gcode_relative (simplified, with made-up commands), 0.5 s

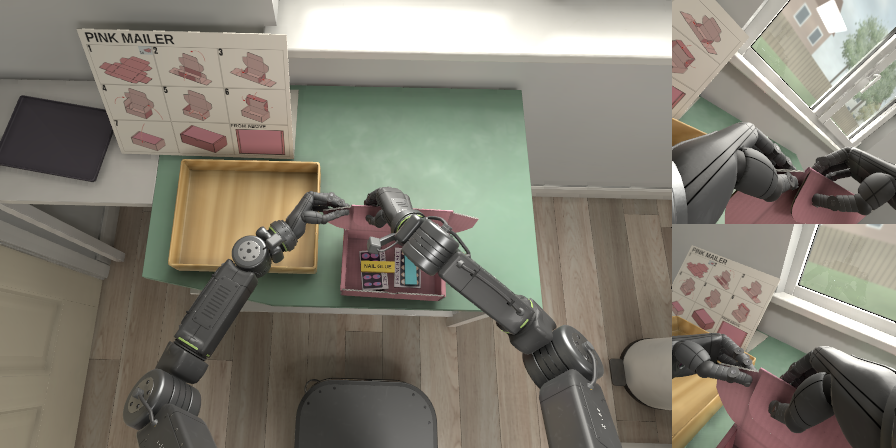R 560 40 957, 5 40 -92, 100 6 8, 7, tips 14 29 103, 18 49 105, 3 48 104, -10 47 101, -23 51 92. L 568 91 954, 4 -100 -6, -100 -5 5, 0, tips 12 -31 104, 17 -40 105, 3 -42 104, -11 -40 102, -23 -40 92. Base. Camera 277 93 1829, 28 1 -96, 3 -100 0

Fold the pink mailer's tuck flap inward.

T1 G91 G1 X1.9 Y-2.5 Z-0.1 A0.0 B-0.2 C-2.0 S0.0
T1 M100 (thumb) -2.1 -14.5 5.7
T1 M100 (index) 0.1 8.1 3.9
T1 M100 (middle) -0.2 1.9 1.9
T1 M100 (ring) 0.1 2.0 1.3
T2 G91 G1 X3.7 Y-2.4 Z-0.1 A-0.1 B0.0 C-2.3 S0.0
T2 M100 (thumb) 1.1 0.2 0.0
